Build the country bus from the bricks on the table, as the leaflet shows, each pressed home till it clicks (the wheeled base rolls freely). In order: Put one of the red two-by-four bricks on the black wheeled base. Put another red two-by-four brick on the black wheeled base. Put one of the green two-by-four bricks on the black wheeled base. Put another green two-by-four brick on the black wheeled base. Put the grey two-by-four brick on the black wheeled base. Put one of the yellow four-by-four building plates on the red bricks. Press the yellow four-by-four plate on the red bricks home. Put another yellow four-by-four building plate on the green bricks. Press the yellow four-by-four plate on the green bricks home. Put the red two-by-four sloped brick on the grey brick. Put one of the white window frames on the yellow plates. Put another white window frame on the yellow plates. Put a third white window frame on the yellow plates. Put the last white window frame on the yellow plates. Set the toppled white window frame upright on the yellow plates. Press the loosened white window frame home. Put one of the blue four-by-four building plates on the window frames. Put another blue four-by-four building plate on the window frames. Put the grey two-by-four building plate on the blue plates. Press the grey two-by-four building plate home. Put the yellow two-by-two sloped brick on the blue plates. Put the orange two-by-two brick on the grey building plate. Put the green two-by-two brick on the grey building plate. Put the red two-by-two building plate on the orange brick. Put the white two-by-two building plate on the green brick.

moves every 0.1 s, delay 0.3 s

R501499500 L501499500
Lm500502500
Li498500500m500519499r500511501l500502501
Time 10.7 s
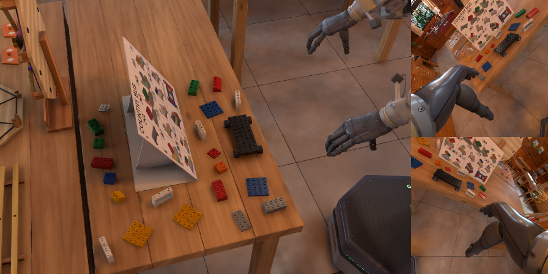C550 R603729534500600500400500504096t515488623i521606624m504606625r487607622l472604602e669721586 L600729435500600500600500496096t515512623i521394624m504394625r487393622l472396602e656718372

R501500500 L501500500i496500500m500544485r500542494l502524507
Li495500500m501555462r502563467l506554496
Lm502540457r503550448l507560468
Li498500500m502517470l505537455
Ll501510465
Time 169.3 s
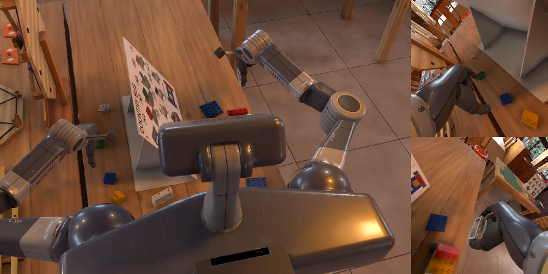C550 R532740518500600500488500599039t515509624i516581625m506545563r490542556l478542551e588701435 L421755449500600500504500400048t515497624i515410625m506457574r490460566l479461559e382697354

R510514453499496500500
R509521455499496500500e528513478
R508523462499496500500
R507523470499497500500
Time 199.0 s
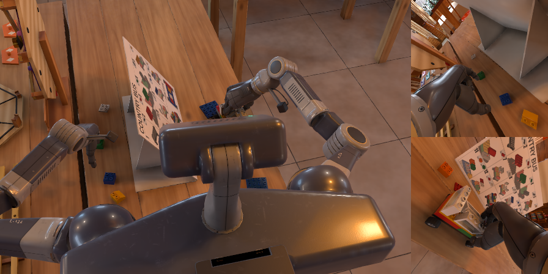C550 R526764499486593533407499464027t515516624i516573625m506543575r490540566l478539560e593721429 L421755449500600500504500400048t515497624i515410625m506457574r490460566l479461559e383697354

Ri499512501
R499502499
R500502499i500513501m499500500
R501502500i500514501
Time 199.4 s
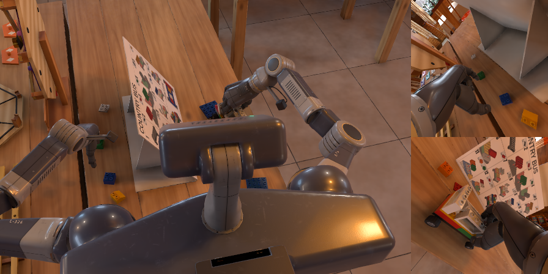C550 R525764500485593533408499462027t515516624i515573625m506543575r490540566l478539560e591721430 L421755449500600500504500400048t515497624i515410625m506457574r490460566l479461559e383697354

R503502500i500514501
R503501500i499514500
R502501500
R502500500i499512500
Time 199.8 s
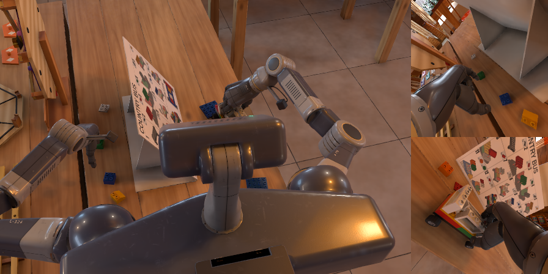C550 R526764500486593533408499462028t515516624i516575625m506544575r490540566l478539560e591721430 L421755449500600500504500400048t515497624i515410625m506457574r490460566l479461559e382697354

Rm501500500
R502497499i499503500
R501495499i499501500
R501493499i499499500m500499499
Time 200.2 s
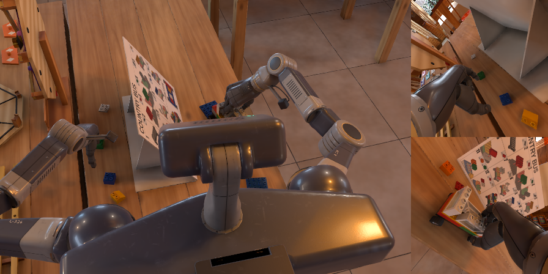C550 R527764501486594532408499461033t515516624i515584626m505544574r490540566l478539560e591721430 L421755449500600500504500400048t515497624i515410625m506457574r490460566l479461559e382697354

R500491499i500493500
R500489499i501492500
R500487499e501491502
R500484499m500500501
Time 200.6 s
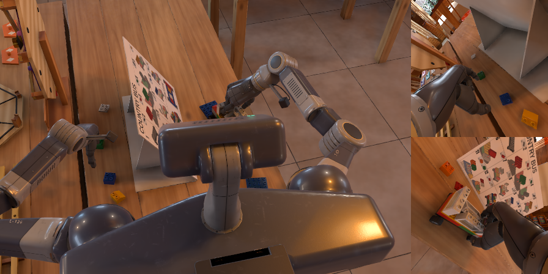C550 R527763501486594532408500461034t515516624i514586626m506544574r490540566l478539560e592720430 L421755449500600500504500400048t515497624i515410625m506457574r490460566l479461559e382697354

R501482500
R500482499
R500483499
R500486499
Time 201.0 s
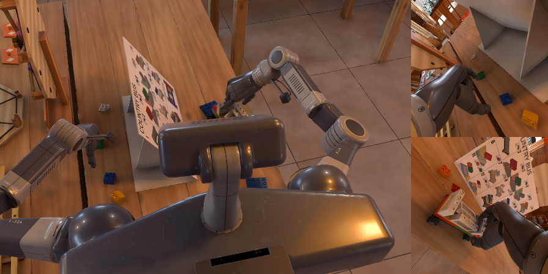C550 R527757501486593533408500461030t515516624i515578626m506543574r490540566l478539560e593717430 L421755449500600500504500400048t515497624i515410625m506457574r490460566l479461559e382697354

R500492499
hold
hold
R504501496498499497500
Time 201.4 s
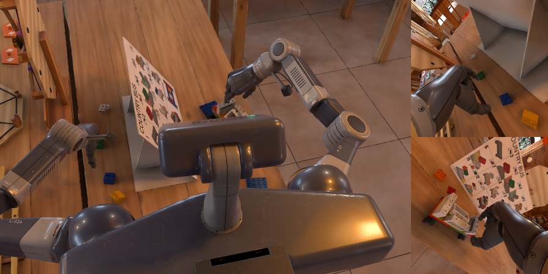C550 R527750501486593533408499461029t515516624i515578626m506543575r490540566l478539560e593713431 L421755449500600500504500400048t515497624i515410625m506457574r490460566l479461559e382697354

R508501493496497494500
R509501492496497493500
R509501492495497493500
R509501492495497493500
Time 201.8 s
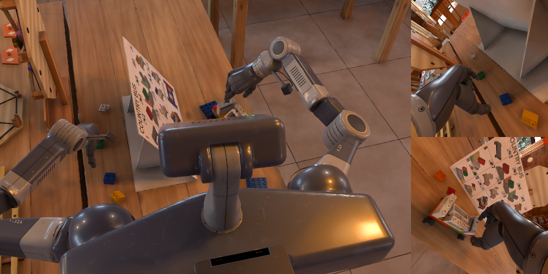C550 R528750500488595530408501460029t515516624i515578626m506543575r490540566l478539560e592712432 L421755449500600500504500400048t515497624i515410625m506457574r490460566l479461559e382697354

R509502493495497493500
R509502492495497493500
R508501493495497494500
R505502495497498496500
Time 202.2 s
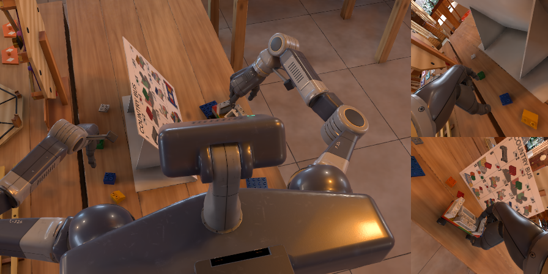C550 R532751497496597524410507456029t515516624i515578626m506543575r490540566l478539560e591710433 L421755449500600500504500400048t515497624i515410625m506457574r490460566l479461559e382697354

R502503498e498498500
Re499496501
R501500499
hold
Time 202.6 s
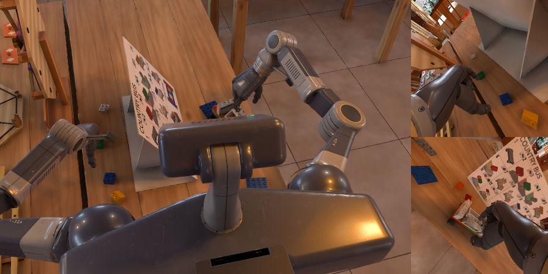C550 R535752494503598518413512452029t515516624i515578626m506543575r490540566l478539560e589708434 L421755449500600500504500400048t515497624i515410625m506457574r490460566l479461559e382697354

hold
R500504499
R500508499
R500507499
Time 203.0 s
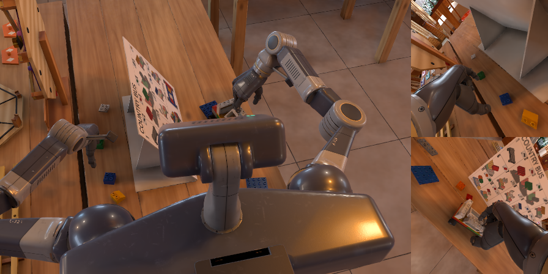C550 R535753494504598518413512452029t515516624i515578626m506543575r490540566l478539560e589707434 L421755449500600500504500400048t515497624i515410625m506457574r490460566l479461559e382697354

R500505499
R500503499
hold
R499500498
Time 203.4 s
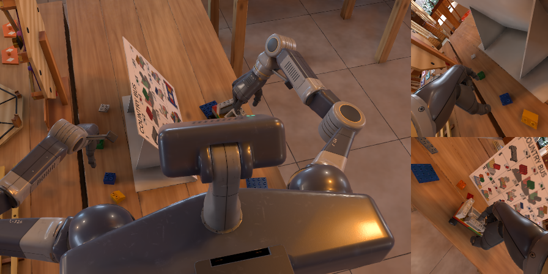C550 R535755494504598518413512452029t515516624i515578626m506543575r490540566l478539560e589708434 L421755449500600500504500400048t515497624i515410625m506457574r490460566l479461559e382697354

Ri500501499
R498499497
R497498497
R497497497i499503500
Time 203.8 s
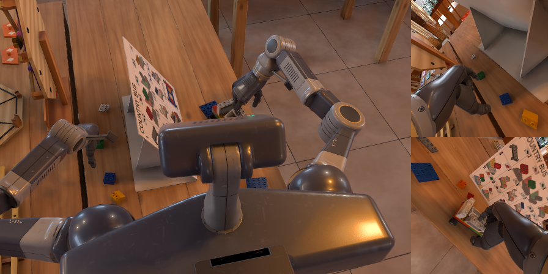C550 R535756494504598518413512452028t515516624i515576626m506543575r490540566l478539560e589709434 L421755449500600500504500400048t515497624i515410625m506457574r490460566l479461559e382697354

R496497497i499504501
R496497496
R495498496i500504501
R495499496
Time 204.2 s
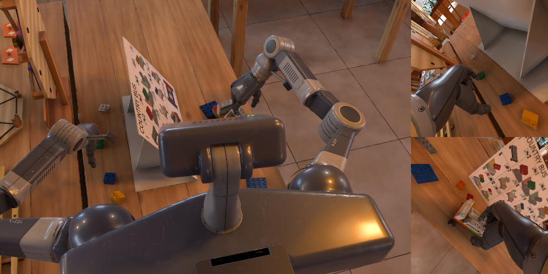C550 R534755494504598518413512452028t515516624i515575625m506543575r490540566l478539560e589709434 L421755449500600500504500400048t515497624i515410625m506457574r490460566l479461559e382697354

R494499496
R494500496i500505500
R495501496
R495501496i500506501
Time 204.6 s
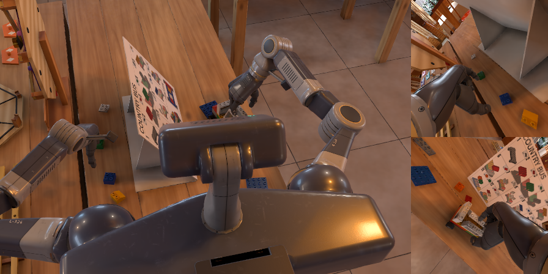C550 R532754492503598518413512452028t515516624i515575625m506543575r490540566l478539560e589708434 L421755449500600500504500400048t515497624i515410625m506457574r490460566l479461559e382697354

R495502496i500505501
R495502497
R497503498
R498503498i500501500
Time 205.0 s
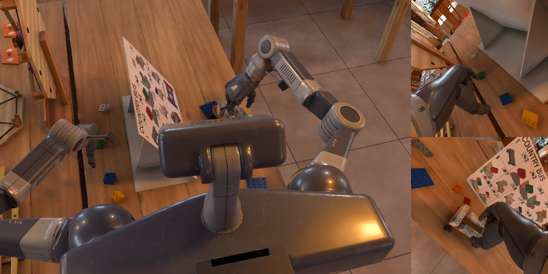C550 R529753491503598518413511452030t515516624i515579626m506543575r490540566l478539560e589709434 L421755449500600500504500400048t515497624i515410625m506457574r490460566l479461559e382697354

R499503498i501500500
R500502498i500499500
hold
R501500500i500498500
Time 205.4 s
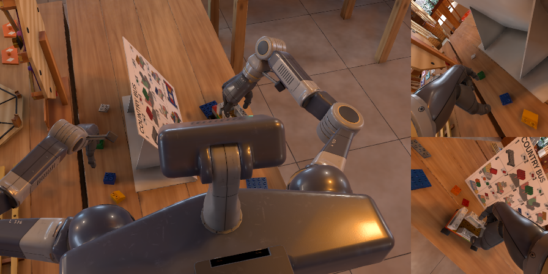C550 R527753490503598517413511452031t515516624i515580626m506543575r490540566l478539560e588709434 L421755449500600500504500400048t515497624i515410625m506457574r490460566l479461559e382697354

R501499500
R501497499i501499500
R501495499i501499500
R502493499
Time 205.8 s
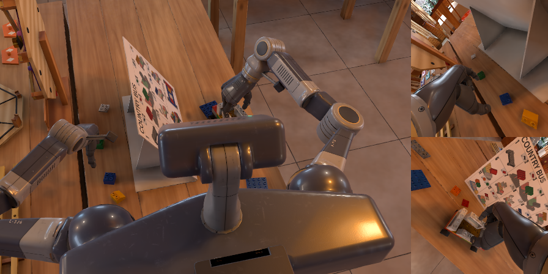C550 R527753490503598517413511452030t515516624i515579626m506543575r490540566l478539560e588709434 L421755449500600500504500400048t515497624i515410625m506457574r490460566l479461559e382697354

R501493499i500499500
R501495499
hold
hold
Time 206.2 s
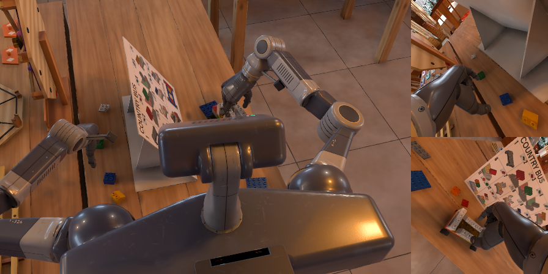C550 R527751490504598518413512452029t515516624i516577626m506543575r490540566l478539560e588708434 L421755449500600500504500400048t515497624i515410625m506457574r490460566l479461559e382697354

hold
R508501503
R515503507
R518505509e501497499
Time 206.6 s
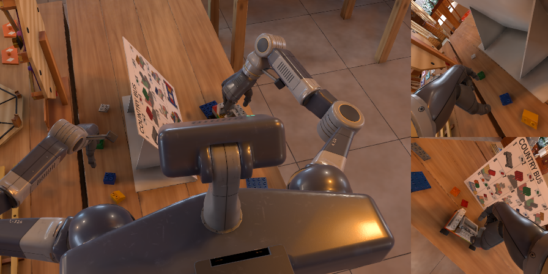C550 R527751490504598518413512452029t515516624i515577626m506543575r490540566l478539560e588708434 L421755449500600500504500400048t515497624i515410625m506457574r490460566l479461559e382697354

R516507508
R511507505
R506508501
R503506500
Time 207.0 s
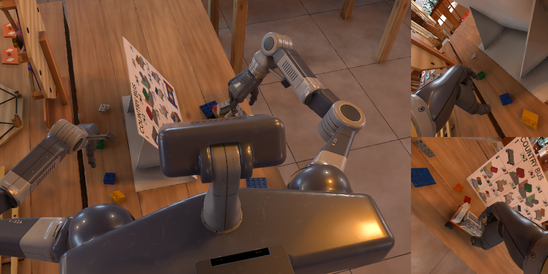C550 R533752493504598518413512452029t515516624i515577626m506543575r490540566l478539560e589707434 L421755449500600500504500400048t515497624i515410625m506457574r490460566l479461559e382697354

R501504499
R500503499
R500502499
R499501498i499501500
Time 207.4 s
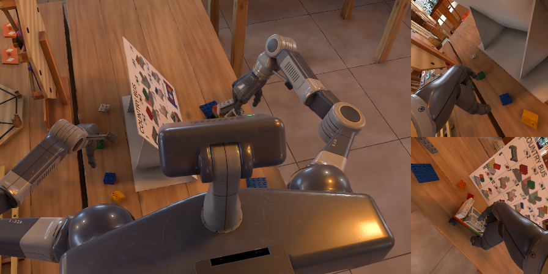C550 R535756494503598517413512452029t515516624i515577626m506543575r490540566l478539560e589708434 L421755449500600500504500400048t515497624i515410625m506457574r490460566l479461559e382697354

R498500498i499502500
R497499498
R497498497i500504500
R497498497i500505500
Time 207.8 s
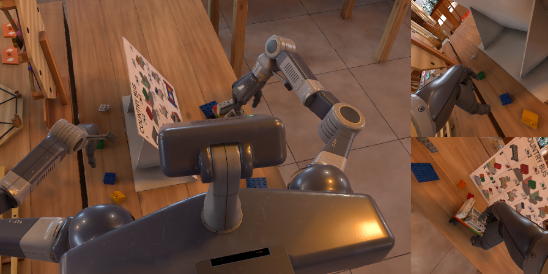C550 R535756494503598518413512452028t515516624i515574625m506543575r490540566l478539560e589709434 L421755449500600500504500400048t515497624i515410625m506457574r490460566l479461559e382697354

R497498497i500506500
R496498497
R497498497i499506501
Ri499507501
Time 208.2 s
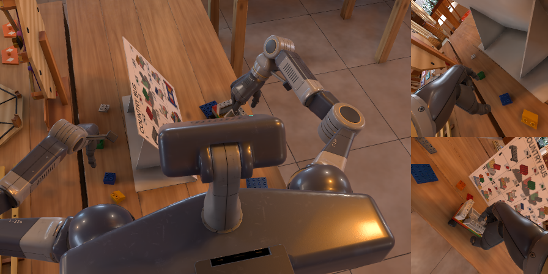C550 R534756494504598518413512452028t515516624i515575625m506543575r490540566l478539560e589709434 L421755449500600500504500400048t515497624i515410625m506457574r490460566l479461559e382697354

hold
Ri500507501
hold
R499501498
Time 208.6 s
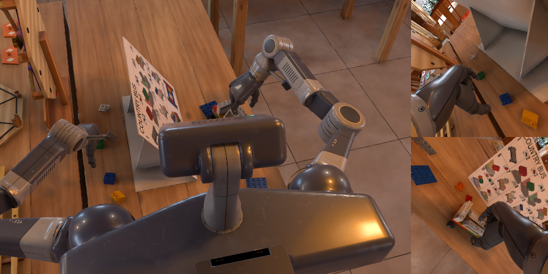C550 R533755493503598518413512452028t515516624i515576625m506543575r490540566l478539560e589709434 L421755449500600500504500400048t515497624i515410625m506457574r490460566l479461559e382697354

R497500498i500507500
R496500497
R495500496i500508500
R494500496
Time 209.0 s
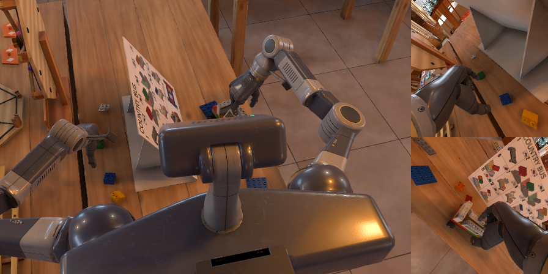C550 R533754493503598518413511452028t515516624i515576626m506543575r490540566l478539560e589709434 L421755449500600500504500400048t515497624i515410625m506457574r490460566l479461559e382697354

R494500496
R495501496
R496502497
R497502497i500500501
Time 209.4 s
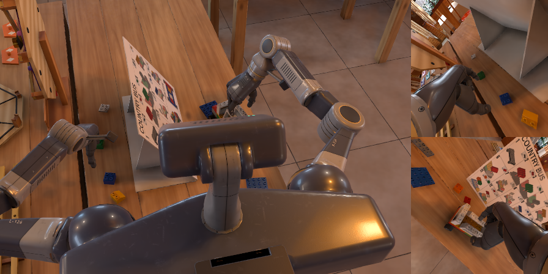C550 R530753492503598518413511452030t515516624i515579625m506543575r490540566l478539560e589709434 L421755449500600500504500400048t515497624i515410625m506457574r490460566l479461559e382697354

Ri500498501
R500502499i500497500
Ri501497500
Ri501498500
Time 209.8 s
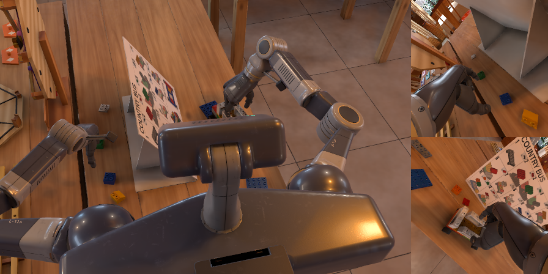C550 R528753490503598517413511452032t515516624i514583626m506543575r490540566l478539560e588709434 L421755449500600500504500400048t515497624i515410625m506457574r490460566l479461559e382697354

Ri501498500
hold
R501501499
hold
